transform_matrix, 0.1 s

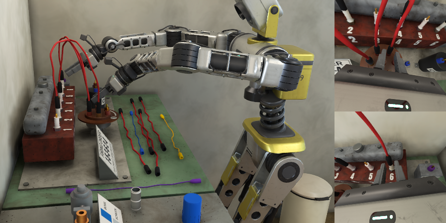R 737 -312 184, 82 20 -53, 25 -97 2, 23. L 621 -96 143, 76 -8 -64, -12 -99 -1, 23. Base. Camera 571 1270 608, -15 -92 -35, -99 14 4
right matrix: 0.506 0.254 0.824 0.737 0.152 -0.967 0.204 -0.312 0.849 0.022 -0.528 0.184; gripper: 0.023
left matrix: 0.636 -0.122 0.762 0.621 -0.089 -0.992 -0.085 -0.096 0.766 -0.014 -0.643 0.143; gripper: 0.023
base: 0.000 0.000 0.000

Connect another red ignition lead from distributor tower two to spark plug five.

right matrix: 0.542 0.315 0.779 0.706 0.244 -0.946 0.213 -0.323 0.804 0.075 -0.589 0.189
left matrix: 0.676 -0.185 0.713 0.598 -0.174 -0.981 -0.090 -0.095 0.716 -0.063 -0.695 0.162
